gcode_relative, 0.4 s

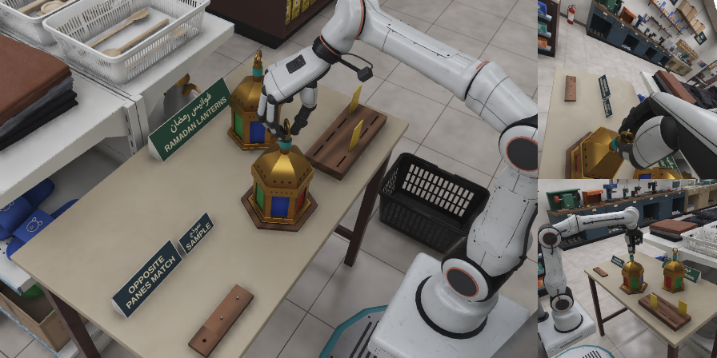R 557 1 274, -2 -1 -100, 67 74 -2, 13, tips 22 48 176, 34 83 178, 8 81 177, -14 61 80, -31 59 72. Base. Camera 155 743 1059, 34 -57 -75, -83 -56 5

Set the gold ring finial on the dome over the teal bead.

G91 G1 X0.6 Y-0.2 Z-3.1 A0.0 B0.0 C0.0 S0.0
M100 (thumb) -1.1 0.2 -0.8
M100 (index) 0.1 1.0 0.0
